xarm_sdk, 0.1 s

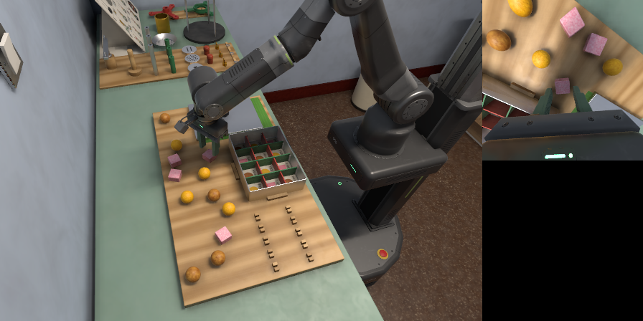R 617 -74 68, 0 0 -100, 59 -81 0, 41. Base. Camera 721 536 749, -21 -61 -77, -96 28 3
arm.set_servo_cartesian([617.3, -73.6, 67.8, 179.9, -0.1, 36.0])
arm.set_gripper_position(314)
base.move(0.0, 0.0, 0.0)

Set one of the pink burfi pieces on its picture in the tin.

arm.set_servo_cartesian([617.2, -73.5, 51.2, 179.9, -0.1, 36.0])
base.move(-0.1, 0.0, 0.0)
